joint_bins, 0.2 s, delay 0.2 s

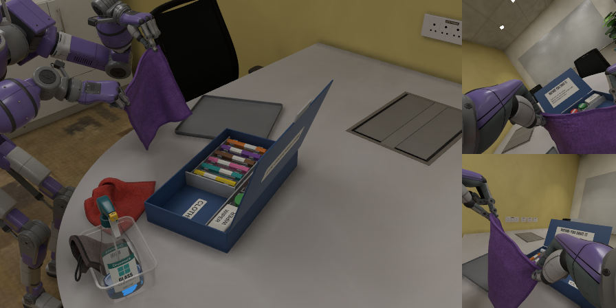R joints 118 50 -81 125 42 -49 89, 538 -3 229, 19 57 -80, 94 14 32, 0, tips 16 37 125, 17 53 126, 6 45 63, -10 43 56. L joints 82 34 -10 129 41 -89 23, 561 166 331, 55 -17 -82, -78 25 -58, 0, tips 15 -38 126, 16 -53 126, 6 -45 63, -10 -43 56. Torso joints 316. Base. Camera 1231 -1020 847, -29 78 -56, 95 32 -4

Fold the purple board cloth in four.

138 122 123 134 117 105 128 0 128 128 128 128 128 128 128 128 128 128 128 128 120 129 128 133 122 128 131 1 128 128 128 128 128 128 128 128 128 128 128 128 129 128 128 128
